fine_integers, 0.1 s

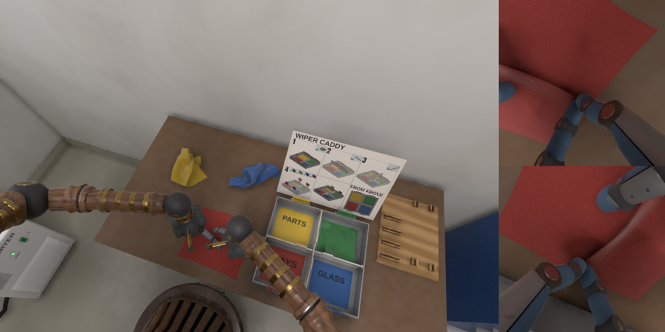R 451 -167 26, 0 0 -100, 97 -25 0, 0, tips 0 -6 180, 125 0 172, 0 6 182, -124 0 173. L 459 40 26, 0 1 -100, -97 24 1, 0, tips 0 4 180, 126 0 172, 0 -8 180, -126 0 172. Base. Camera 257 -259 1090, 45 15 -88, 31 -95 0
45056,-16741,2639,24813,19225,53,0,0,-631,18031,12516,-20,17214,43,590,18151,-12410,-7,17273,45934,4039,2602,-19370,24728,131,0,0,381,18011,12608,0,17199,-22,-849,18042,-12581,-2,17211,0,0,0

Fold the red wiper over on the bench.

45057,-16671,4203,24817,19234,42,0,0,2682,15581,11670,-20,17611,28,-4070,14343,-11605,-7,17669,45935,3999,4186,-19366,24740,128,0,0,-2839,15642,11824,0,17620,-11,3644,14305,-11798,-2,17632,-1,-9,-1
